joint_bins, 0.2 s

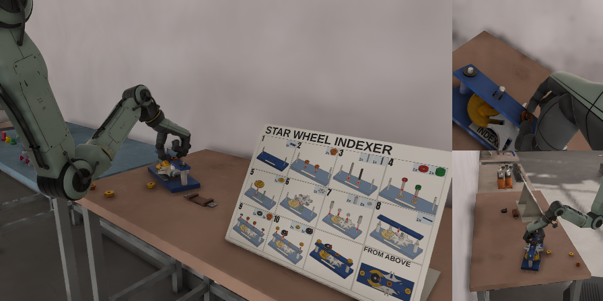R joints -38 11 112 -19 -90 28, 534 293 78, 1 1 -100, 100 8 2, 10, tips 23 35 128, 24 74 130, 8 54 76, -13 52 68. Torso joints 677. Base. Camera 107 -821 442, 47 84 -27, 87 -49 -1

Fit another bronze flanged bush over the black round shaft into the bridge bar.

128 129 132 128 123 126 0 128 128 128 128 128 128 128 128 128 128 128 128 128 128 128 128
